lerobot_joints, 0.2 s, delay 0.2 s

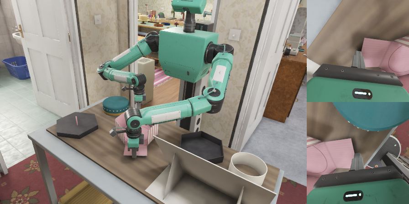R joints 50 38 -74 127 -122 98 134, 405 -115 43, 3 3 -100, -80 -60 -5, 0. L joints 74 18 -82 58 -103 85 -14, 734 126 43, -3 -2 -100, -80 -60 4, 0. Torso joints 622. Base. Camera 1329 638 753, -72 -50 -48, -59 81 4
{"right_j1.pos": 50.2, "right_j2.pos": 38.0, "right_j3.pos": -73.5, "right_j4.pos": 127.2, "right_j5.pos": -122.3, "right_j6.pos": 98.2, "right_j7.pos": 134.2, "right_grip.pos": 0, "left_j1.pos": 73.7, "left_j2.pos": 17.6, "left_j3.pos": -81.9, "left_j4.pos": 58.0, "left_j5.pos": -103.1, "left_j6.pos": 85.0, "left_j7.pos": -13.5, "left_grip.pos": 0, "t1.pos": 622.4, "forward.pos": 0.0, "left.pos": 0.0, "turn_left.pos": 0.0}

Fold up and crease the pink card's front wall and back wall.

{"right_j1.pos": 47.8, "right_j2.pos": 39.2, "right_j3.pos": -74.9, "right_j4.pos": 126.8, "right_j5.pos": -126.1, "right_j6.pos": 95.2, "right_j7.pos": 133.3, "right_grip.pos": 0, "left_j1.pos": 72.3, "left_j2.pos": 16.3, "left_j3.pos": -82.1, "left_j4.pos": 54.0, "left_j5.pos": -103.0, "left_j6.pos": 83.2, "left_j7.pos": -16.2, "left_grip.pos": 0, "t1.pos": 622.5, "forward.pos": 0.0, "left.pos": 0.0, "turn_left.pos": 0.0}
